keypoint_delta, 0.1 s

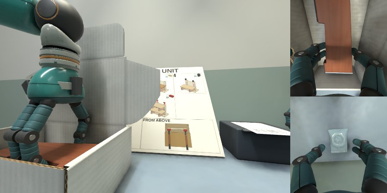R 550 106 379, -2 100 0, -97 -2 23, 70, tips 0 -44 145, 12 43 146, -12 44 146. L -154 97 213, 0 100 0, 26 0 96, 59, tips 0 39 145, 12 -37 146, -12 -37 146. Base. Camera 150, 0 -1 100, 100 0 0

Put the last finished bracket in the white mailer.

R500503500496500501504500499t500500500i500500500m500500500 L500515499496500486504500514t500479496i500517497m500517497 B500500500
